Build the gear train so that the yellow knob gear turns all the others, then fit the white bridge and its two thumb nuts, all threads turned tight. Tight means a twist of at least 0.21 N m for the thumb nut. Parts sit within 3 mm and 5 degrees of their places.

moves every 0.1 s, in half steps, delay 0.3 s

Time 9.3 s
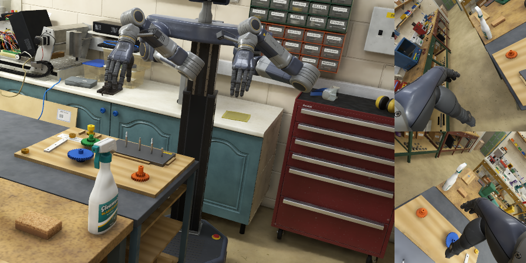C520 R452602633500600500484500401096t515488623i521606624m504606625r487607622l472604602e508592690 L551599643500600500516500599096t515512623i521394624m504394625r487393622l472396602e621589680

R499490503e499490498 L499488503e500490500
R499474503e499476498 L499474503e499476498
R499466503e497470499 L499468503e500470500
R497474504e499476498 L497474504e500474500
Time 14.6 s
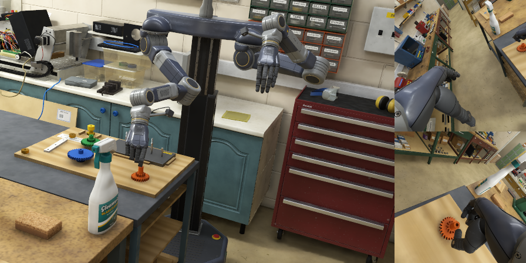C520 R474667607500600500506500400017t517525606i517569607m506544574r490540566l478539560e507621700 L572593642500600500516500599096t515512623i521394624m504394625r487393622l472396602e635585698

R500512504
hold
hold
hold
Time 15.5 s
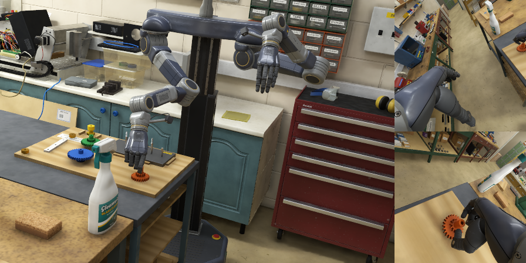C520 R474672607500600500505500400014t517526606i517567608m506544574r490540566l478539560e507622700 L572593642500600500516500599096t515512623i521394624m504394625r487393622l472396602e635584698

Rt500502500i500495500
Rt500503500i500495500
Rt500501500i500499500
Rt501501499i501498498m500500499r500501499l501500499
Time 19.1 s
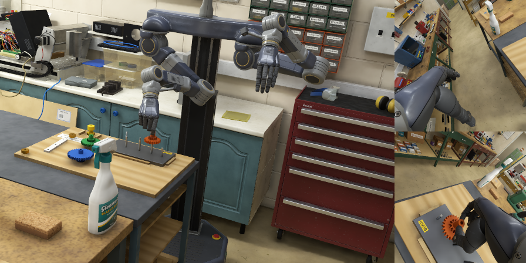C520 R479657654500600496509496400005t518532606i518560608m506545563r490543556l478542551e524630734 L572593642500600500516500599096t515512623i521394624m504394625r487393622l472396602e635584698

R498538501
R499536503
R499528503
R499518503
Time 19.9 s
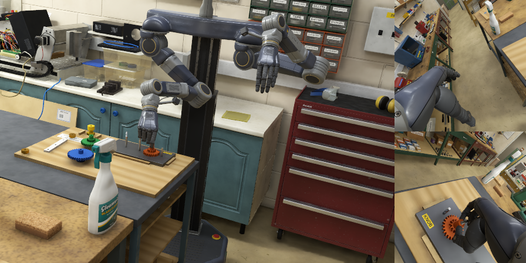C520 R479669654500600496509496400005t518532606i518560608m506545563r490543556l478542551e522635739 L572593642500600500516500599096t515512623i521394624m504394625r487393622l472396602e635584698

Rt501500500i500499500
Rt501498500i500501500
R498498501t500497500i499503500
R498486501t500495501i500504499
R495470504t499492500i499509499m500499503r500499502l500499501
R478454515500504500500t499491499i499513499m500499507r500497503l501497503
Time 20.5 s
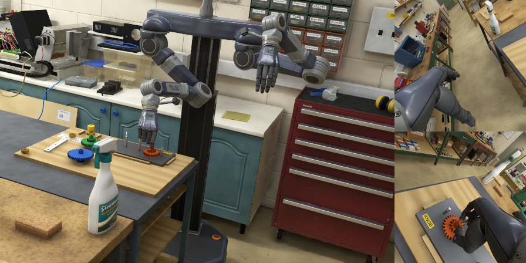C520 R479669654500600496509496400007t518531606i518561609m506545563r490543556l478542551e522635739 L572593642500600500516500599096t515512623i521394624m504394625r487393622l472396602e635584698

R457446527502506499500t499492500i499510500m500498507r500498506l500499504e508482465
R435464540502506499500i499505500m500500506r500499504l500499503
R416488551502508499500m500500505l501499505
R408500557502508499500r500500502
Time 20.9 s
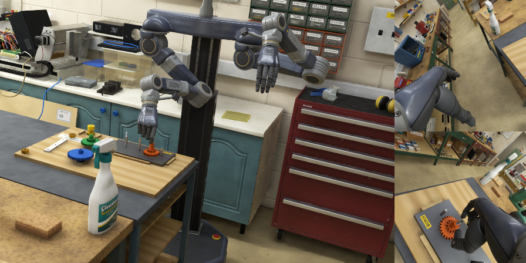C520 R476661656500600496507496400022t517521606i517573607m507543568r490541558l478540553e523632734 L572593642500600500516500599096t515512623i521394624m504394625r487393622l472396602e635585698

R408500557500508500500l501500504e462518454
R409500556501508502500r500500502l500500502e455516448
R409500556503508501500r500500502e443520445
R409500556502506499500r500500502e429522443
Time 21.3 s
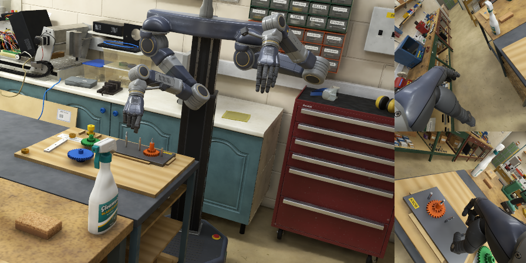C520 R458658667500600497501497400026t517518607i516576608m506543574r490540563l479539558e516636725 L572593642500600500516500599096t515512623i521394624m504394625r487393622l472396602e635585697

R408500557502508499500r500500502e419520446
R408500557502508499500e412518449
R408500557500508500500e405516454
R409504556501508502500e405514463
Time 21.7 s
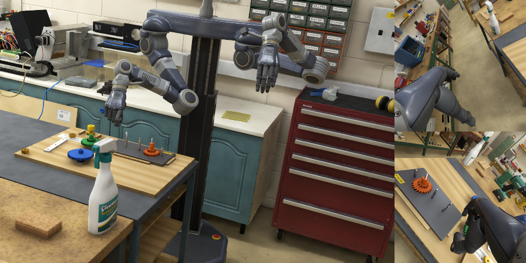C520 R438658680500600498495498400026t517518607i516576608m506543574r490540565l479539560e500640713 L572593642500600500516500599096t515512623i521394624m504394625r487393622l472396602e635585698

R415508554503508501500e411510476
R435524540502506499500e439510493
R457542527500504500500e475512508
R480542514
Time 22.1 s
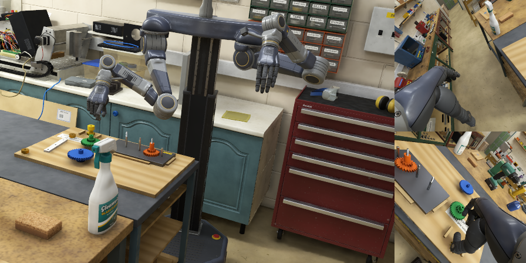C520 R418659692500600499490499401026t517518607i516576608m506543574r490540566l479539560e479643705 L572593642500600500516500599096t515512623i521394624m504394625r487393622l472396602e635585698

R494530505
R499516503
hold
hold
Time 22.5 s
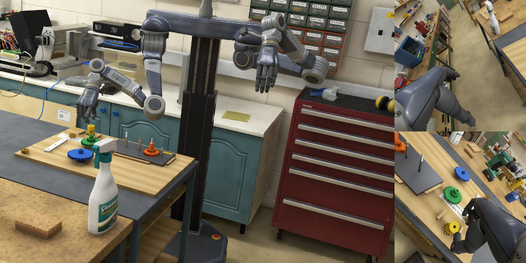C520 R411667697500600500487500401026t517518607i516576608m506543574r490540566l479539560e477645707 L572593642500600500516500599096t515512623i521394624m504394625r487393622l472396602e635585698

hold
R500512504
R500524504
R500526504
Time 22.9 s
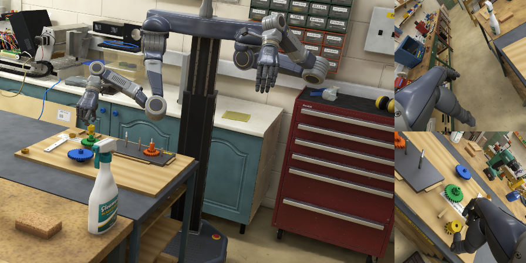C520 R410668697500600500487500401026t517518607i516576608m506543574r490540566l479539560e477646708 L572593642500600500516500599096t515512623i521394624m504394625r487393622l472396602e635585698

R502524504
R501514502
hold
hold
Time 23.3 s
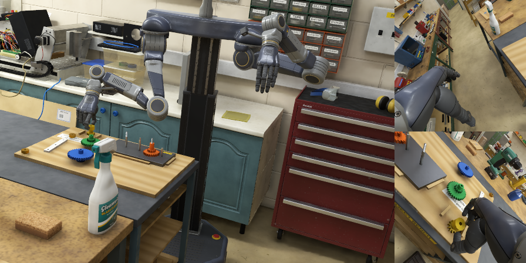C520 R411674698500600500487500401026t517518607i516576608m506543574r490540566l479539560e480647710 L572593642500600500516500599096t515512623i521394624m504394625r487393622l472396602e635585698

Rt500504499i500496500
R499500503t500505499i500495500
Ri500495500
Ri500495500
Ri500495500
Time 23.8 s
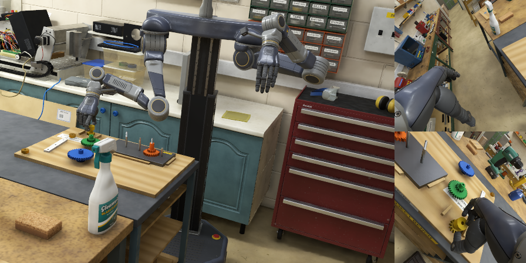C520 R411674698500600500487500401022t516521606i517572608m506543574r490540566l479539560e480647710 L572593642500600500516500599096t515512623i521394624m504394625r487393622l472396602e635585698

Rt501502500i501495500
Rt501503500i501495500
Rt500501500i500499500
Rt500501500i500498499r500500499
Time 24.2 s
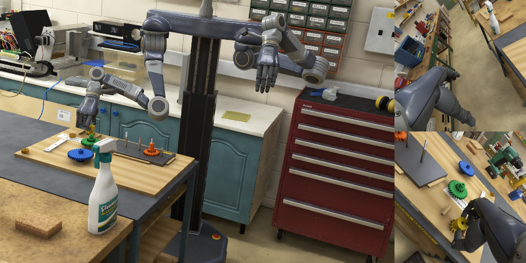C520 R411674698500600500487500401016t517524606i517566608m506543574r490540566l479539560e480647710 L572593642500600500516500599096t515512623i521394624m504394625r487393622l472396602e635585698

Rt500504499i501496498m500500498r500500497l500501498
R498498501t500505498i501494497m500500497l501500497
R498484501m500500497r500500497l501501497
R499466503t500506498i501493497m500500497r500500497l501501497e487492486
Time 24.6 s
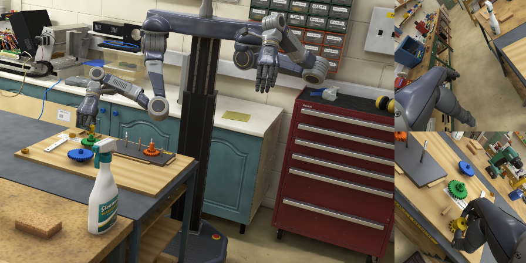C520 R411674698500600500487500401015t517525606i518566608m507543573r490540565l479539559e480647710 L572593642500600500516500599096t515512623i521394624m504394625r487393622l472396602e635585698

R501442502m500500497r500500497e475488476
R500426500500498500500m500500497r500500497l500500498e467476463
R506438495m500500497r500500497l500500498e484434424
R518460491e509422421
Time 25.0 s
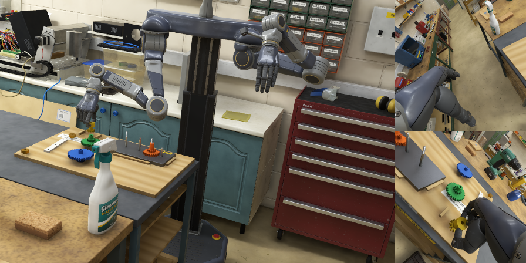C520 R411667698500600500487500401014t517526607i517566608m507543569r490540561l479540555e477645707 L572593642500600500516500599096t515512623i521394624m504394625r487393622l472396602e635585698

R525470488502498499500m500500497r499501498l500501498e519438447
R523470489502498499500e519448465
R532472483500496500500e536448474
R560484467500494500500i501492498m500501498r500501499l500501499e580458495
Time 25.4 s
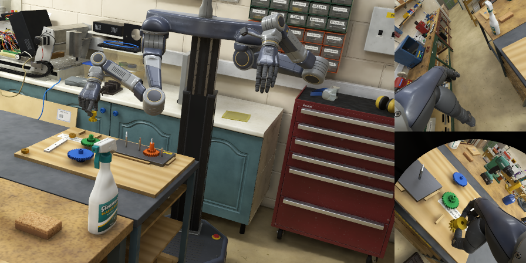C520 R414656695500600500488500401014t517526607i517566608m507543566r490540558l479540553e476632693 L572593642500600500516500599096t515512623i521394624m504394625r487393622l472396602e635585698

R584494453499494498500e615472523
R595496448500494500500e627478548
R594498446500494500500m500501500r500502499e621480564
R592500447500494500500e608478573
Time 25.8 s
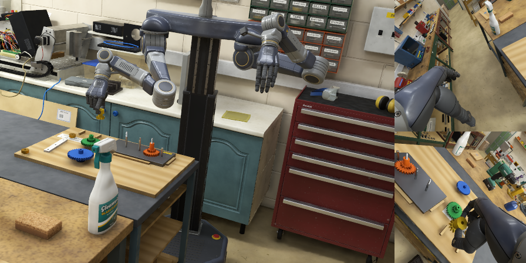C520 R427652688500600500492500400014t517526607i517566608m507544563r490541557l478542551e493623692 L571593642500600500516500599096t515512623i521394624m504394625r487393622l472396602e635585698

R592500447499494498500e597478578
R592500447499494498500e578490585
R592498447500494500500e561496586
R592498447500494500500e550490578
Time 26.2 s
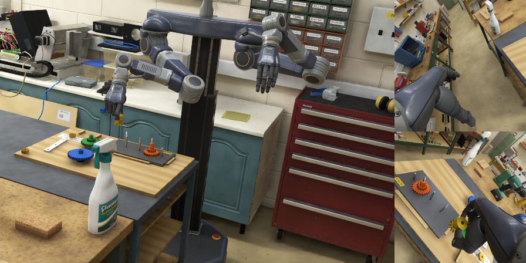C520 R448652675500600500497500400014t517526607i517566608m507545563r490543556l478542551e517618708 L572593642500600500516500599096t515512623i521394624m504394625r487393622l472396602e635585698

R592500447500494500500e540484565
R592500447500492500500e530484554
R589500449499492498500e526486545
R581506452497494499500e516490534
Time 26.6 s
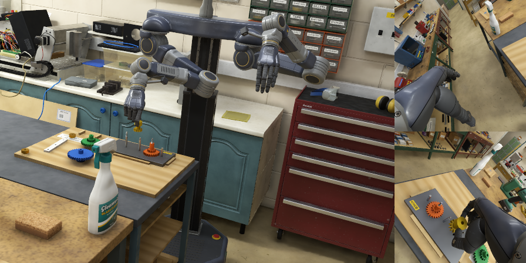C520 R468652663500600501501501400014t517526607i517566608m507545563r490543556l478542551e529616725 L572593642500600500516500599096t515512623i521394624m504394625r487393622l472396602e635585698

R568516461e508498525
R541526478500498500500e501506517
R516532492
R504528498
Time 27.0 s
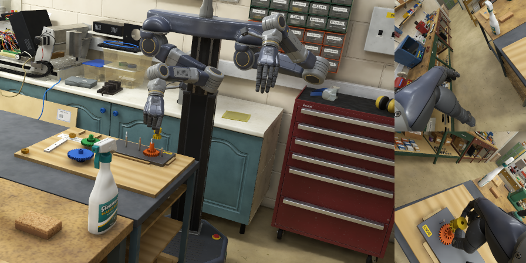C520 R487654651500600501505501400014t517526607i517566608m507545563r490543556l478542551e533614733 L572593642500600500516500599096t515512623i521394624m504394625r487393622l472396602e635585697

R499518503
hold
hold
hold
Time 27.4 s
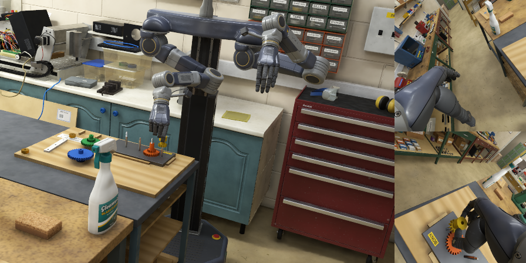C520 R489660650500600501506501400014t517526607i517566608m507545563r490543556l478542551e533616735 L572593642500600500516500599096t515512623i521394624m504394625r487393622l472396602e635584697

R497504504498502501500
R498508505497504499500
R498512505497504499500
R497516504
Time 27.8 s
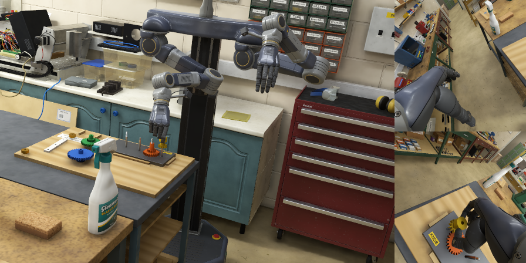C520 R489661650500600500505500400014t517526607i517566608m507545563r490543556l478542551e533617735 L572593642500600500516500599096t515512623i521394624m504394625r487393622l472396602e635584698

R499526503
R499532503
R499524503
R498514501
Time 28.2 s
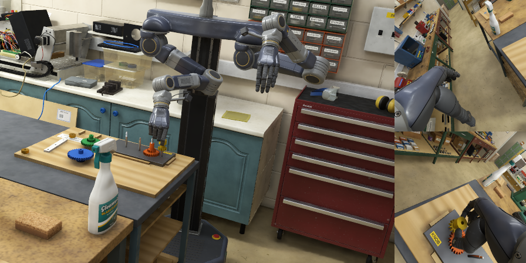C520 R489665650500600499504499400014t517526607i517566608m507545563r490543556l478542551e532619737 L572593642500600500516500599096t515512623i521394624m504394625r487393622l472396602e635584698

R499512503
R499514503e502498499
Re501498497
hold
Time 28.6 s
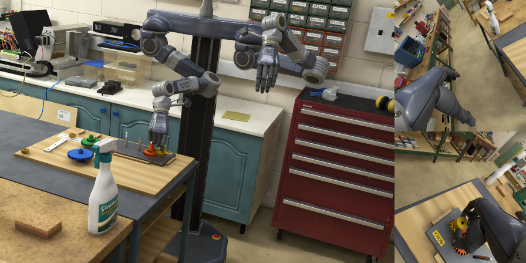C520 R489669650500600499503499400014t517526607i517566609m507545563r490543556l478542551e531621738 L572593642500600500516500599096t515512623i521394624m504394625r487393622l472396602e635584698

hold
Rt500503499i501496499
Rt500500499i500499500
Rt500498500i500501500
R496498502t500497500i500503499
R496486502t499496501i499504500
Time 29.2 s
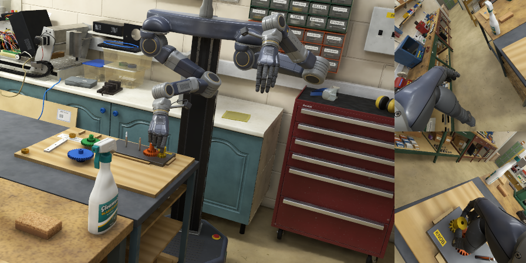C520 R489670650500600499504499400015t517526607i517566609m507545563r490543556l478542551e531621738 L572593642500600500516500599096t515512623i521394624m504394625r487393622l472396602e635584697

R495470503500504500500t499494500i499507500m500499503r500499502l500499501
R487450506500506500500t500498499i500504499m500499507r500496503l500500503
R473440508500508500500i500502499m500498507r500499505l500499503
R447456514500514500500m500500506r500499503l501498506e504478471
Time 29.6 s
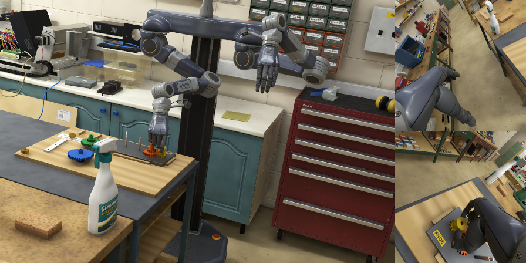C520 R489668650500600499503499400021t516522607i517570609m507545563r490543556l478542551e532620738 L572593642500600500516500599096t515512623i521394624m504394625r487393622l472396602e635584697

R424482518500520500500m500500504r500500502e495490467
R408496521500520500500m500500503r500501504e485504459
R398498524500520500500r500501504l500500502e478510449
R396500527500522500500r500500502e471512443
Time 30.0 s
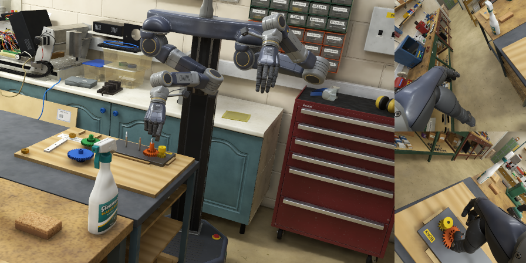C520 R481658653500600499494499400023t517521606i517573608m507543571r490541561l479540557e532616732 L572593642500600500516500599096t515512623i521394624m504394625r487393622l472396602e635584697

R396500527500522500500r500499501e464512438
R395500526500520500500r500499501e459510433
R397500525500520500500e452510432
R395500526500522500500r500500501e446510433
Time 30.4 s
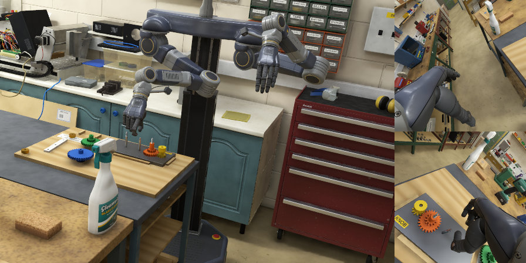C520 R459658658500600499478499403023t517521606i517573608m507543574r490541564l478539559e526618720 L572593642500600500516500599096t515512623i521394624m504394625r487393622l472396602e635585698

R397500525500522500500e440508435
R405500523500520500500m500500501e439506442
R415504523500520500500e445506453
R435518518500514500500e455510470
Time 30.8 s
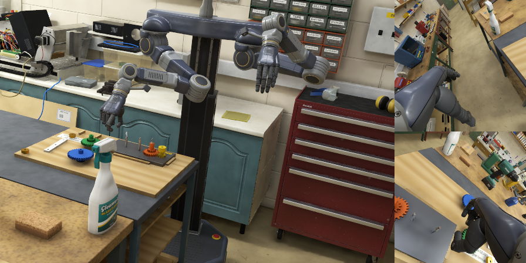C520 R436658663500600499462500407023t517521606i517573608m507543574r490540566l478539559e513620705 L572593642500600500516500599096t515512623i521394624m504394625r487393622l472396602e635585698

R455532513501506502500
R477536507
R493532503498502501500
R499518503
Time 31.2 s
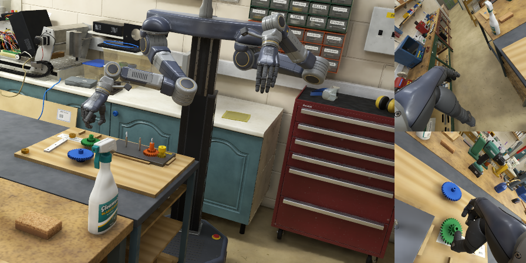C520 R419661667501600500451500413023t517521606i517573608m507543574r490540566l479539559e503623698 L572593642500600500516500599096t515512623i521394624m504394625r487393622l472396602e635585698

hold
hold
hold
R497512504t500503500i500496500
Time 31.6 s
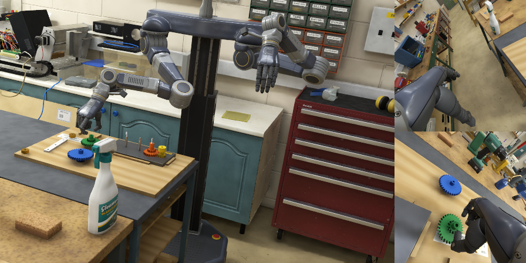C520 R417667668500600499450499413023t517521606i517573608m507543575r490540566l479539559e503625699 L572593642500600500516500599096t515512623i521394624m504394625r487393622l472396602e635585698

R497522504502500499500t500502500i500498499m500500499
R497526504t500503500i500497500m500501500
R499522503t500501500i500498500
R499512503t500501500i500499500
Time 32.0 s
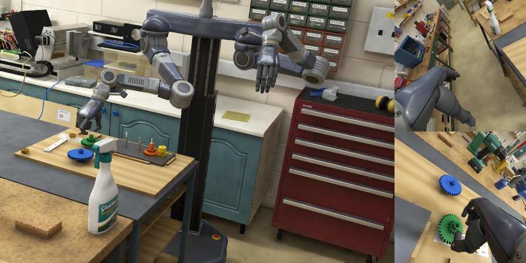C520 R417669668500600500450500413020t517522606i517571608m507543574r490540566l479539559e502626700 L572593642500600500516500599096t515512623i521394624m504394625r487393622l472396602e635585698

R499504503i500498500m500500499
Ri500501500m500499500
Ri500501500
Ri500501500
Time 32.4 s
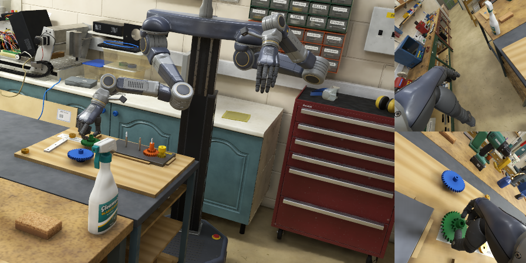C520 R417672668500600500450500413018t517524606i517569607m507544574r490540566l479539559e503628701 L572593642500600500516500599096t515512623i521394624m504394625r487393622l472396602e635585698

hold
Rt501505500i501495500
hold
Ri500495500
Ri500495500
Rt500501500i500495500
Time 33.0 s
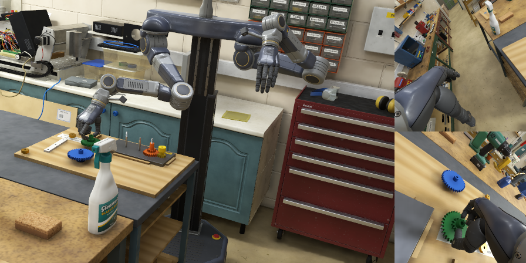C520 R417672668500600500450500413012t517528606i518566608m507543574r490540566l479539559e503628701 L572593642500600500516500599096t515512623i521394624m504394625r487393622l472396602e635585698

Rt500502500i501495500
Rt500503500i501495500m500501500
Rt500499500i500499500
Rt500502499i500498498m500500499r500500499l500500499
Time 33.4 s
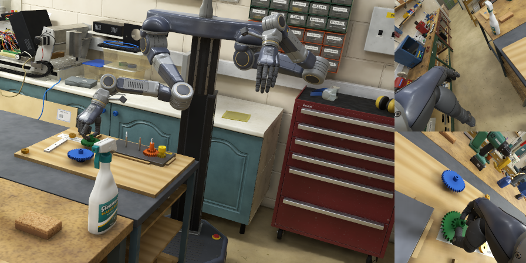C520 R417672668500600500450500413007t517530606i518561608m507543574r490540566l479539559e503628701 L572593642500600500516500599096t515512623i521394624m504394625r487393622l472396602e635585698

Rt501505498i501496497m500500497r500500497l500500497
R498492501t501506497i501495497l501500497e499492494
R498478501t500506497i501493497m500500497r500500497e499486489
R499456503500498500500t500505498m500500497r500500497l501501498e497482484
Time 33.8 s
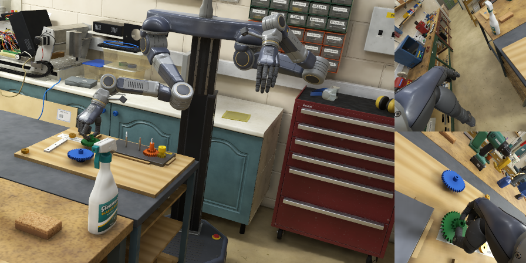C520 R417672668500600500450500413006t518531606i518560607m507544573r490540564l478539558e503628701 L572593642500600500516500599096t515512623i521394624m504394625r487393622l472396602e635585698

R499432503m500500497l500500498e496474478
R512420501498498501500m500500497r500500497l500500498e504468480
R532422498498498501500m500500497l500500498e523466493
R559442494500496500500m500500497r500501497l500501498e546474518
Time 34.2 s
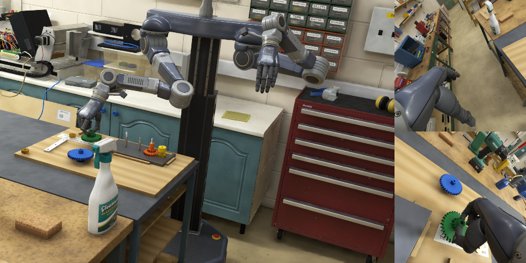C520 R417663668500600501451500413005t518532606i518560608m507544569r490540561l479540555e502623698 L572593642500600500516500599096t515512623i521394624m504394625r487393622l472396602e635585698

R583468489498492501500e568484550
R600488486498490501500m500500497l500501498e579492573
R604498486497492499500m500501498r499501499e575494584
R604500486497492499500e567494590
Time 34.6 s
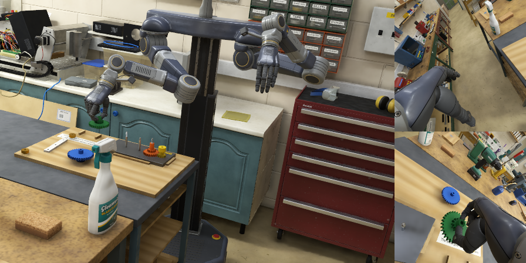C520 R430651666499600499454499411005t518532606i518560608m507544565r491541558l479541553e512618702 L572593642500600500516500599096t515512623i521394624m504394625r487393622l472396602e635584698

R602500487498492501500e557490592
R593502487498492501500m500501499r500501499l500501500
R583504489499494498500
R558510492499496498500
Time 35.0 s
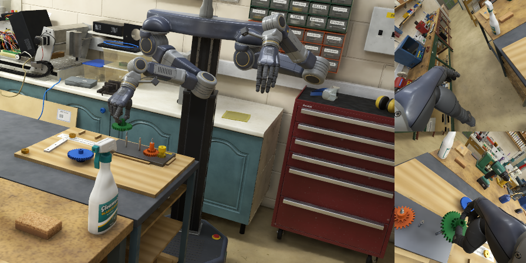C520 R453650662498600497460497408005t518532606i518560608m507545563r490542557l478541551e528616722 L572593642500600500516500599096t515512623i521394624m504394625r487393622l472396602e635585698

R525516497
R503516501
hold
hold
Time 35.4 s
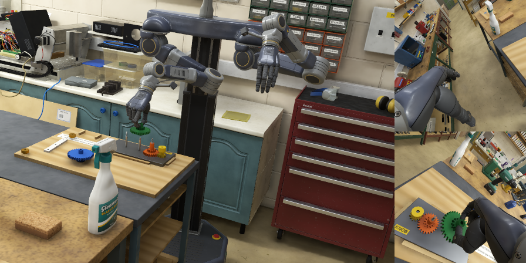C520 R467653660499600497463497407006t518532606i518560608m507545562r490543556l478542551e532616734 L572593642500600500516500599096t515512623i521394624m504394625r487393622l472396602e635584697

R499500503
hold
R499500503501494502500
R497500504499484503500
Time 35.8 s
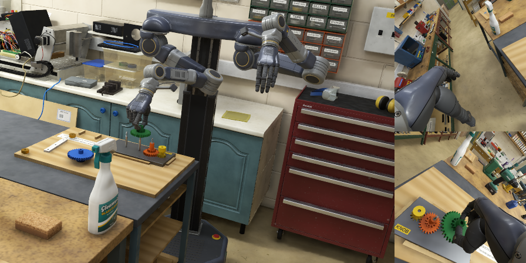C520 R466654660499600497463497407006t518532606i518560608m507545562r490543556l478542551e532617735 L572593642500600500516500599096t515512623i521394624m504394625r487393622l472396602e635584697

R497504504499484503500
R497510504
R498514501
R499518503e499502503
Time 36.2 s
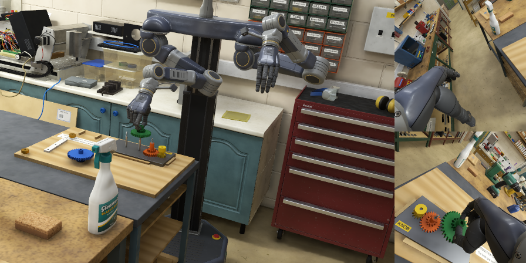C520 R466654660497600497471496404006t518532606i518560608m507545562r490543556l478542551e531619734 L572593642500600500516500599096t515512623i521394624m504394625r487393622l472396602e635585697

R497524504
R499532503
R499536503
R499534503
